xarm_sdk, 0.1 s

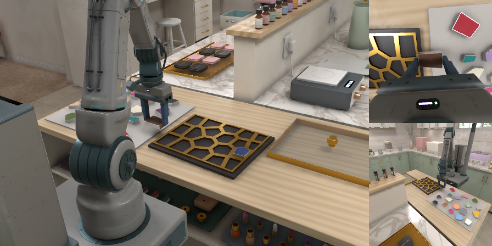R 421 162 58, 0 0 -100, -3 100 0, 61. Camera -381 -544 609, 71 53 -47, 57 -82 -5
arm.set_servo_cartesian([420.6, 161.5, 58.3, 180.0, 0.0, -178.3])
arm.set_gripper_position(474)

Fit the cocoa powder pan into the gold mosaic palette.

arm.set_servo_cartesian([415.1, 149.7, 59.3, 180.0, 0.1, -195.3])
arm.set_gripper_position(398)
